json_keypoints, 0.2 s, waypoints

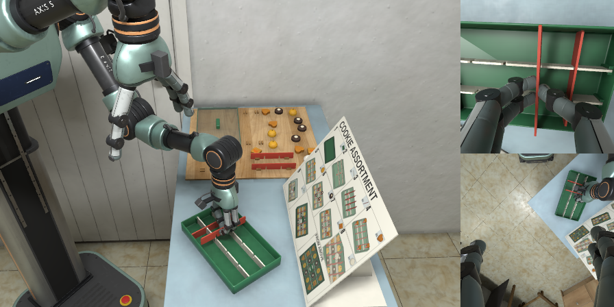R 623 -11 1379, 0 0 -100, 0 100 0, 126, tips 0 -75 146, 12 74 147, -12 74 147. L 583 216 905, 6 -9 -99, -95 31 -9, 0, tips 0 8 145, 12 -7 146, -12 -6 146. Base. Camera 1031 -353 1741, -47 62 -63, 80 60 0
{"right": {"points": [623.8, -10.9, 1498.7, 623.5, -84.1, 1378.8, 623.5, 62.0, 1378.6], "thumb": [0.0, -74.9, 145.6], "index": [11.5, 73.6, 146.7], "middle": [-11.5, 73.6, 146.7]}, "left": {"points": [576.0, 226.7, 1024.6, 573.7, 219.0, 904.5, 592.6, 212.8, 906.2], "thumb": [0.0, 7.7, 144.7], "index": [11.5, -6.6, 146.0], "middle": [-11.5, -6.2, 146.1]}, "base": [0.0, 0.0, 0.000]}

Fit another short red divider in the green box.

{"right": {"points": [624.0, -10.8, 1498.6, 623.6, -84.1, 1378.7, 623.6, 62.0, 1378.4]}, "left": {"points": [575.1, 223.9, 1019.5, 573.5, 218.3, 899.2, 592.4, 212.1, 900.9], "thumb": [0.0, -11.5, 134.5], "index": [11.5, 11.3, 137.0], "middle": [-11.5, 11.1, 137.7]}, "base": [0.1, 0.0, 0.000]}
